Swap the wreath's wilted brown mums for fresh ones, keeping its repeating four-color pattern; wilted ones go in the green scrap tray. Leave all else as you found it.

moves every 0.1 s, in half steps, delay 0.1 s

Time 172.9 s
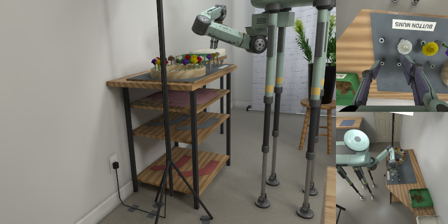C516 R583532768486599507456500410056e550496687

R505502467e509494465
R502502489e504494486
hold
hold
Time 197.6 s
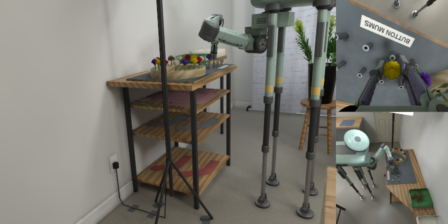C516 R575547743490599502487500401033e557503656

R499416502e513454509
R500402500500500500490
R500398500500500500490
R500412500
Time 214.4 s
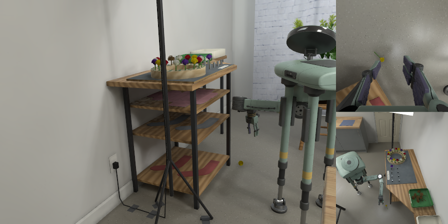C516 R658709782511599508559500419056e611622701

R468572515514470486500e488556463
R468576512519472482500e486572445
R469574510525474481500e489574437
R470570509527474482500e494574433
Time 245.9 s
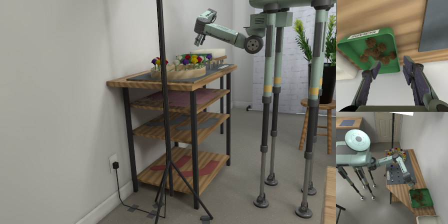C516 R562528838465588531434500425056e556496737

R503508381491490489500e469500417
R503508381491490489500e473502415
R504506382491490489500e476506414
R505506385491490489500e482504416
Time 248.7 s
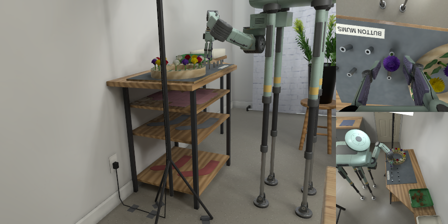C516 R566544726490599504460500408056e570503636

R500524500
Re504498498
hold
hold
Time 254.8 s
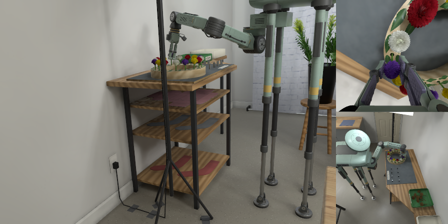C516 R502542718479598495526501403033e563499647

R500522500
hold
hold
R500500500
R500500500500500500523
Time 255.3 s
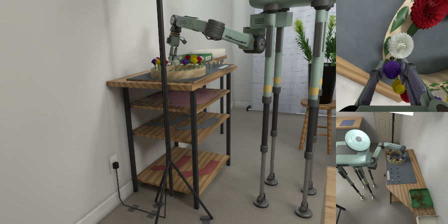C516 R502546718479598495526501403033e562502646

hold
hold
hold
hold
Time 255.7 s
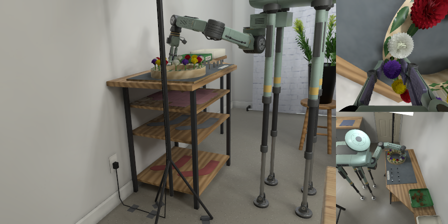C516 R502546718479598495526501403045e562502646

hold
R500496500
R500480500e503484502
R500458500e506474506
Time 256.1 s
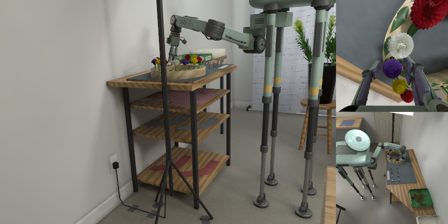C516 R502546718479598495526501403057e562502646

R500428500e507462512
R502410501e508458517
R510400507e508452520
R526402515e509452523
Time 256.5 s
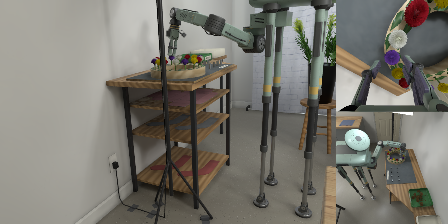C516 R502533718479598495526501403057e564495648

R549422531501500496500e507460522
R570448542502500489500e505470521
R585472552503500488500e502478518
R590490553503500485500e499484516
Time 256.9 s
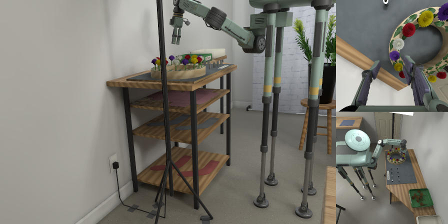C516 R512516724482598496526501403057e565486652

R595498556503500485500
R591500554503500485500
R593502555503500485500
R586502551504500486500e494490520
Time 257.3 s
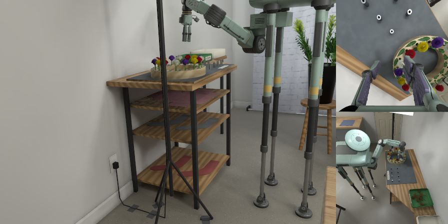C516 R530515735491600498526500403057e565484655

R567502540503500488500e497490515
R547502527504500491500
R522500514502500494500
R508500506
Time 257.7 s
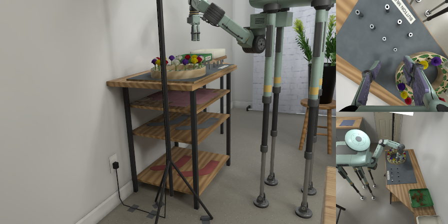C516 R545515743499600500526500403057e564482659

hold
hold
hold
hold
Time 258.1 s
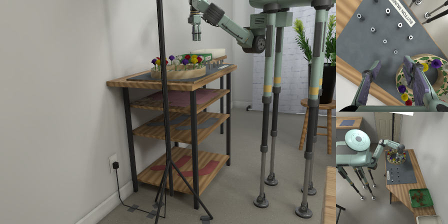C516 R546515743500600500526500403057e564482659

hold
hold
hold
hold
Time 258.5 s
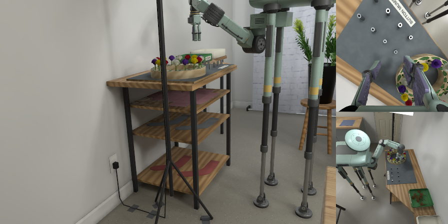C516 R546515743500600500526500403057e564482659

hold
hold
hold
hold
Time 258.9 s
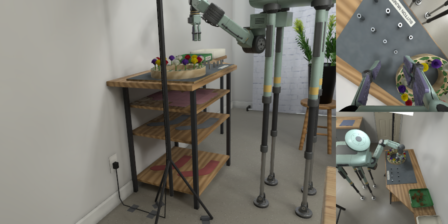C516 R546515743500600500526500403057e564482659

done
